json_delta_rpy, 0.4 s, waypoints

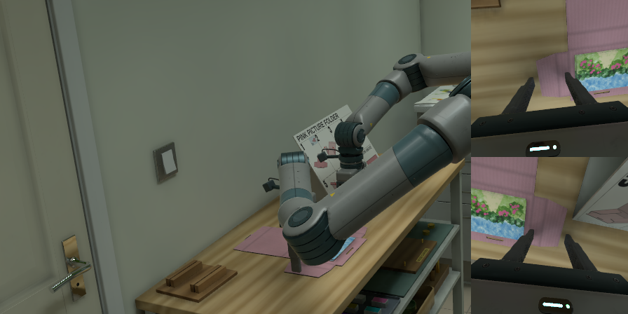R 538 -22 28, -1 5 -100, 16 -99 -5, 74. L 528 265 32, 1 -4 -100, 14 -99 4, 74. Base. Camera -406 1600 794, 62 -74 -28, -78 -62 -11

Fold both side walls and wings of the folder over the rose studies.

{"right": {"position": {"x": 0.3, "y": 0.1, "z": 0.2}}, "left": {"position": {"x": 0.6, "y": -0.1, "z": -4.0}, "rotation": {"roll": -0.7, "pitch": 0.5, "yaw": 1.4}}}
